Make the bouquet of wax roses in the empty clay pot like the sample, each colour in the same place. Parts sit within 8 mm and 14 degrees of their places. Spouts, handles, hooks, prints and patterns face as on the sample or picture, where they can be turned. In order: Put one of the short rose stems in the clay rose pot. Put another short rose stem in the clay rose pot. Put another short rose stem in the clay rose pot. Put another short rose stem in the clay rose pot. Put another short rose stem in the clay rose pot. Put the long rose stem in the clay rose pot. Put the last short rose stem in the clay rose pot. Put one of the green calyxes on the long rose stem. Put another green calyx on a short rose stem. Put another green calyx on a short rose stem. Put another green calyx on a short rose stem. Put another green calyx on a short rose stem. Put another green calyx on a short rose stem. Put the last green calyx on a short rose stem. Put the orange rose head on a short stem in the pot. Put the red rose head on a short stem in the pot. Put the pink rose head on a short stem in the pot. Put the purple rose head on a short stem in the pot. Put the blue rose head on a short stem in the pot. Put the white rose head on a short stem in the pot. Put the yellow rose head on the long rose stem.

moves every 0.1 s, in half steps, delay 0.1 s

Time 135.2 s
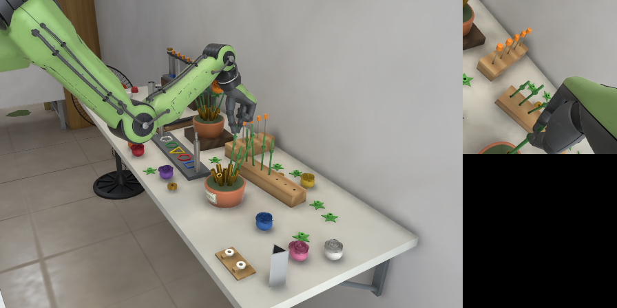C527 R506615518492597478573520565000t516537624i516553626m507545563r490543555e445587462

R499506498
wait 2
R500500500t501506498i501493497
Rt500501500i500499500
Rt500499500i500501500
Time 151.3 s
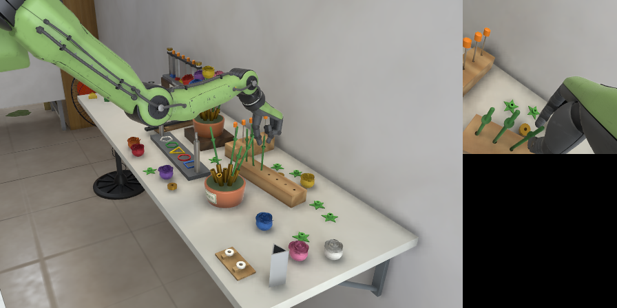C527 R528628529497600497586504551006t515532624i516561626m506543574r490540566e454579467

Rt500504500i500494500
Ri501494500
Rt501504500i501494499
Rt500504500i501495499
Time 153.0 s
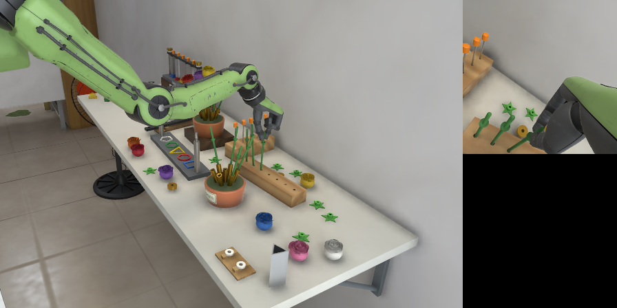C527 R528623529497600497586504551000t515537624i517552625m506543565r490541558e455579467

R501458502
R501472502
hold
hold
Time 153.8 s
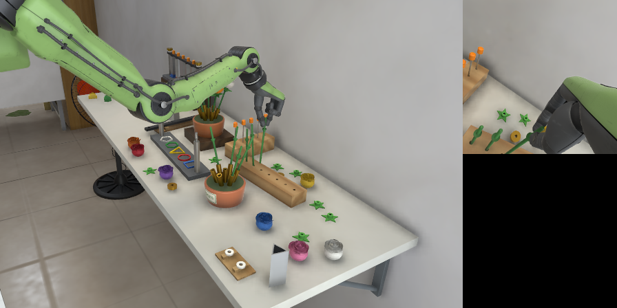C527 R528611529499600498586502551000t515537624i517552625m506544564r490542556e455579466

R462422464512494476500
R443420453511490469500
R428424447509484465500
R413436444503478465500
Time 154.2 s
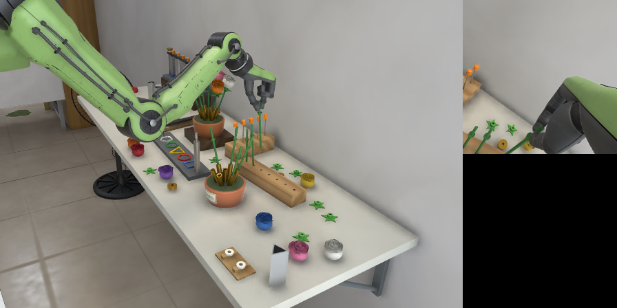C527 R521597522515599506583484554000t515537624i517552625m506544564r490542556e450586457

R401452445497472464500
R394476448493470468500
R389498452489470473500
R391528461485472487500
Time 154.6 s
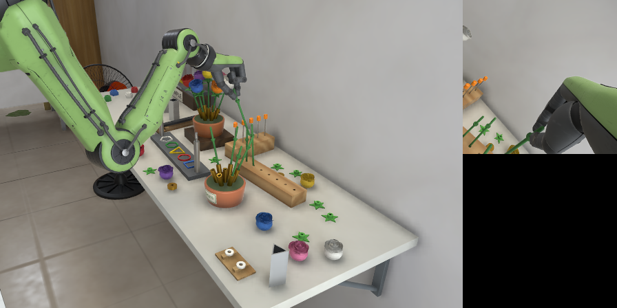C527 R499586509541591511562464570000t515537624i517552625m506544564r490542556e432599438

R401554471483476498500
R421570480485484507500
R442572487490492513500
R467562493494496512500
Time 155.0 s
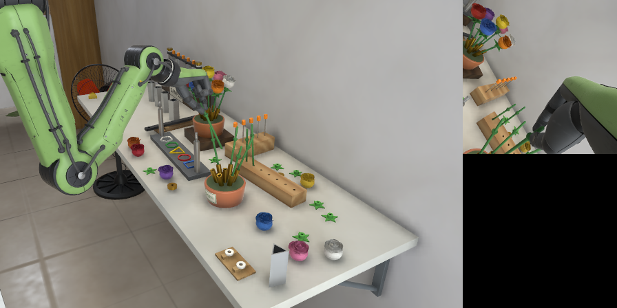C527 R480597502540591507550471582000t515537624i517552625m506544564r490542556e413603430

R488548497496500508500
R498526501
R501510502
hold
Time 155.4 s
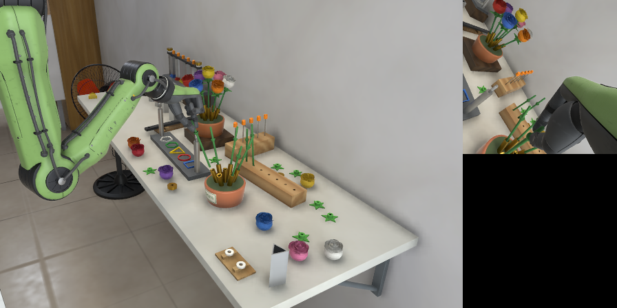C527 R477605501536593505551476582000t515537624i517552625m506544564r490542556e410603429

hold
hold
R501502502502500499500
R504506502
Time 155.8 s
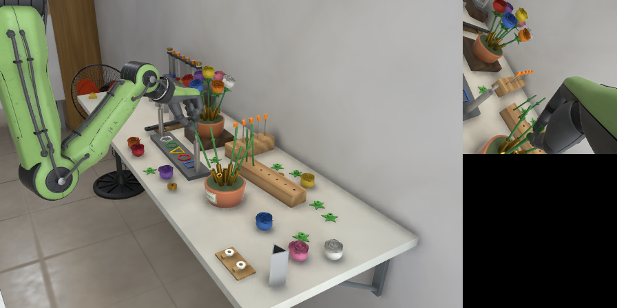C527 R477606501536593506551475582000t515537624i517552625m506544564r490542556e409603429

R506510501
R506510501
R504510502
R503510500
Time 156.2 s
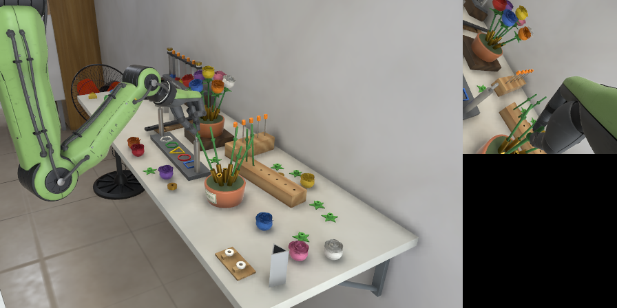C527 R478608502536593506551475582000t515537624i517552625m506544564r490542556e410603428

R503510500
R504508499
R504508499502500499500
R503510500
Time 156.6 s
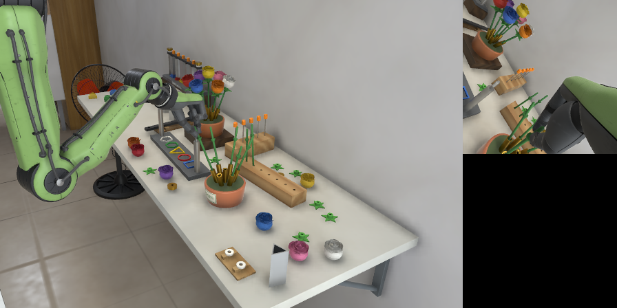C527 R479610502537593506551474582000t515537624i517552625m506544564r490542556e409603427

R503510500500500500500
R503510500
R503510500
R504510499
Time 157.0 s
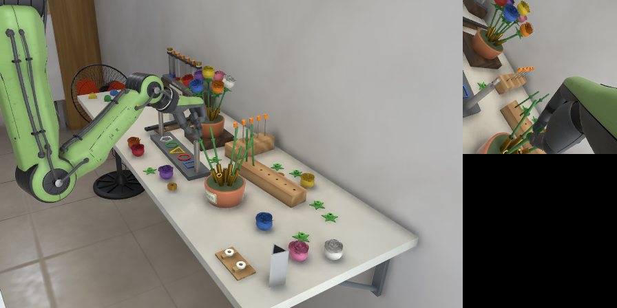C527 R480612502537593506551474582000t515537624i517552625m506544564r490542556e409603426

R504510499
R503510500
R503510500i501490497m500501499r500501500
R503510500
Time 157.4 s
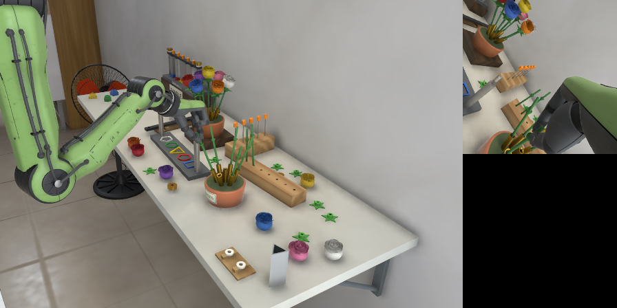C527 R480614502537593506551474582000t515537624i517553625m506544564r490542556e409603426

R503510500
R503510500
R503506500
hold
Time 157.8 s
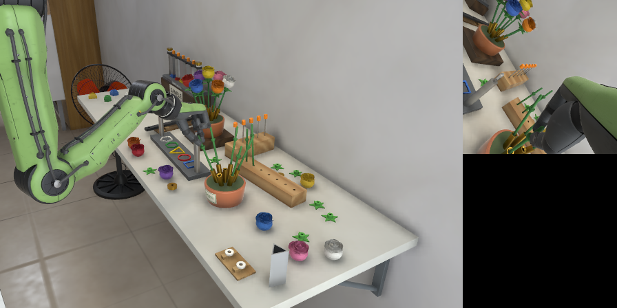C527 R481616502537593506551475582000t515537624i516553626m506545563r490543556e409602425

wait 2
Rt501505498i501495498
Rt500499500i500499500
R500500500500500500500t500499500i500502500
Rt500498500i500503500
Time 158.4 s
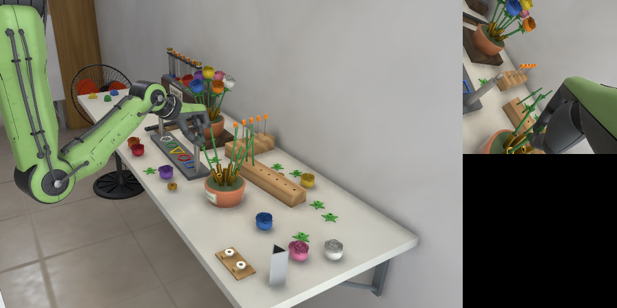C527 R481616502537593506551474582000t515536624i516554626m506545563r490543556e409602425

Rt500497500i499506500
Rt500495500i498513500m500499503r500499502
Rt500495500i498515500m500499506r500499505
Rt500498500i499508499m500499504r500499505
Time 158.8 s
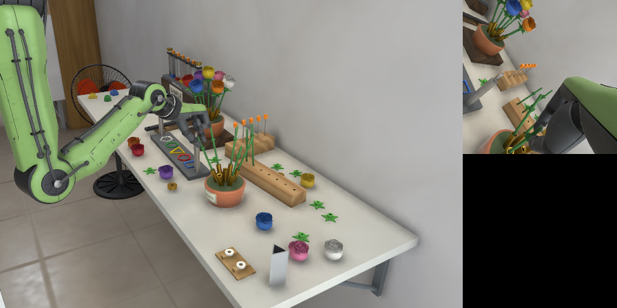C527 R481616502537593506551474582008t515531624i515562627m506545565r490542558e409602425

Rt500502501i500500499m500499506r500499505
Rm500499505r500499505
Rm500500505r500499505
Rt500501500i500498500m500500502
